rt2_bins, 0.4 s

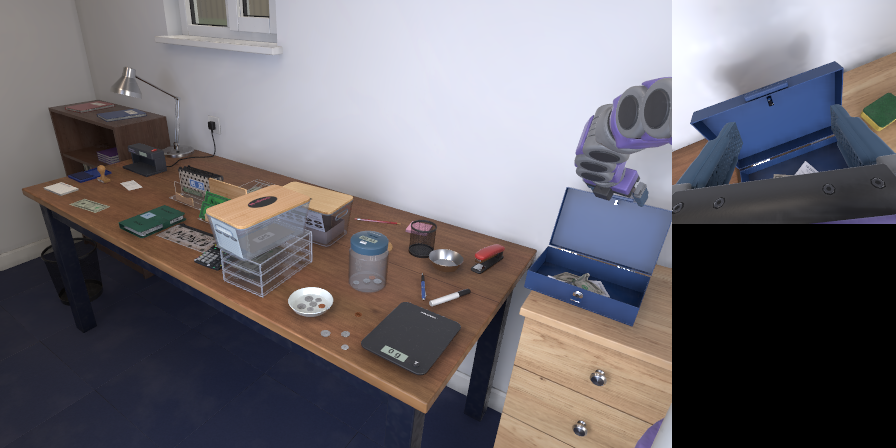R 800 266 334, 79 -23 -57, -28 -96 -1, 94. Base. Camera -422 247 746, 74 51 -45, 57 -82 1

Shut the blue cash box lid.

0 151 127 124 124 116 143 0 128 128 128
